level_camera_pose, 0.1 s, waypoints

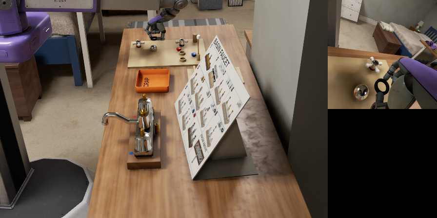R -73 778 1860, -10 99 -13, -78 0 62, 13, tips 17 25 104, 17 71 105, 7 33 77, -8 29 70, -17 31 62. Camera 824, -2 53 85, 100 4 0
R482695715490599487422500562013t500500500i500500500m500500500r500500500l500500500

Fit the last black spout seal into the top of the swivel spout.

R481690697491599490437503578009t500503500i500497499r501500498l501500501
